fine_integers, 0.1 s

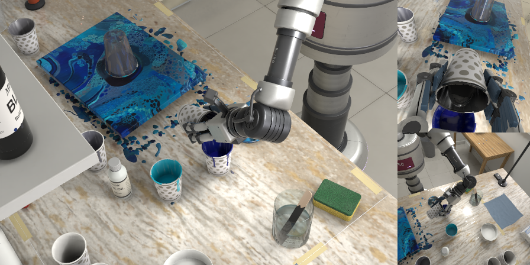R 595 112 134, 9 -78 -62, -99 -12 -1, 64. Camera 1056 825 1133, -34 -54 -77, -80 60 -6
59547,11198,13433,17975,-16029,8700,6357

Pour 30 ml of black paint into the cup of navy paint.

59489,11414,13668,17367,-15512,9322,5815
